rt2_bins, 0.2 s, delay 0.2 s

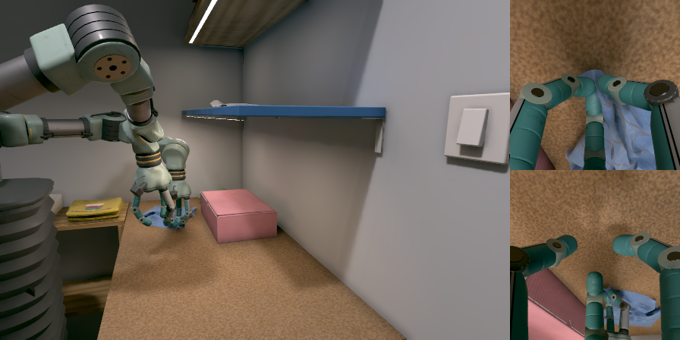R 470 -55 116, 13 11 -99, -50 86 3, 39, tips 0 -28 147, 24 14 146, -24 14 146. L 559 153 22, -1 -5 -100, -98 -21 3, 1, tips 0 11 144, 6 -5 143, -6 -4 142. Base. Camera 355 -887 385, 42 89 -17, 90 -43 1

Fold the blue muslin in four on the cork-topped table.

0 128 128 128 128 128 128 185 128 128 128 128 128 128 128 128 128 127 124 127 128 128 128 240 128 128 128 128 128 128 128 128 128 128 128 128
